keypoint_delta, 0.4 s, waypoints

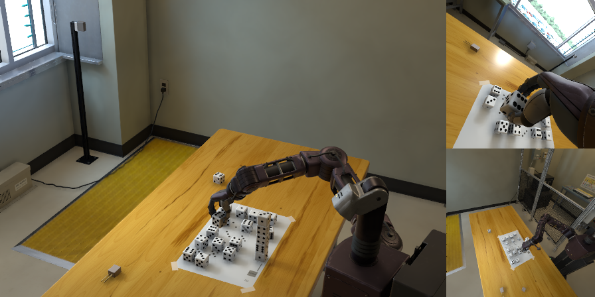R 13 1048 1508, -1 100 0, -75 -1 67, 33, tips 13 16 104, 20 61 105, 5 61 105, -8 35 47, -18 35 43. Base. Camera 1261, 1 47 88, 100 -2 0

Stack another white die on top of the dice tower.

R588472536494500515507501483t501516497i499491498m500493498r500500500l500500500 B500500500
